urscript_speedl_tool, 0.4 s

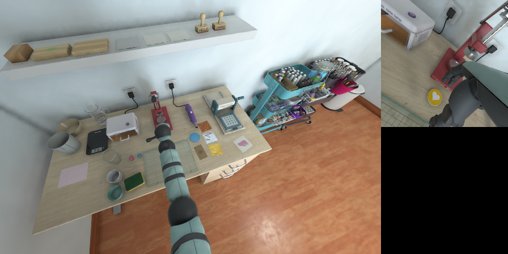R -177 721 393, 1 100 -3, -32 3 95, 77, tips 15 1 124, 25 93 125, 5 93 125, -11 40 66, -27 38 59. Base. Head -17 57. Camera 1508, 0 84 54, 100 0 0

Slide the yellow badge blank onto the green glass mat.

speedl(in_tool([-0.001, 0.003, 0.002, 0.01, -0.01, 0.00]), a=5)
rq_move(54)
set_thumb([0.000, 0.008, 0.000])
set_index([0.000, -0.005, 0.000])
set_middle([0.000, -0.005, 0.000])
set_ring([0.000, 0.000, 0.000])
set_little([0.000, 0.000, 0.000])
set_base([0.000, 0.000, 0.000])
set_head([0.00, 0.00])
